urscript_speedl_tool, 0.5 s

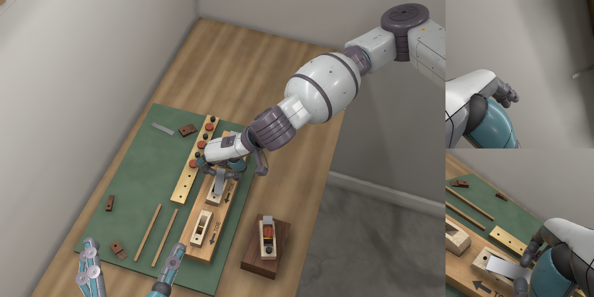R 4 1060 671, -1 100 0, -96 -1 27, 8, tips 25 39 132, 27 80 134, 9 54 80. L -137 703 299, 5 -17 98, 100 -1 -5, 119, tips 22 14 152, 30 -130 154, 6 -130 154. Base. Camera 1130, 1 81 58, 100 -1 0

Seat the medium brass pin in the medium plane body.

speedl(in_tool([0.003, -0.001, -0.047, 0.00, -0.43, 0.01]), a=5) # right
rq_move(255) # right
set_thumb([0.000, 0.010, -0.002]) # right
set_index([-0.001, -0.007, 0.000]) # right
set_middle([0.000, 0.004, -0.001]) # right
speedl(in_tool([0.000, 0.000, 0.000, 0.00, 0.00, 0.00]), a=5) # left
rq_move(0) # left
set_thumb([0.000, 0.000, 0.000]) # left
set_index([0.000, 0.000, 0.000]) # left
set_middle([0.000, 0.000, 0.000]) # left
set_base([0.000, 0.000, 0.000])
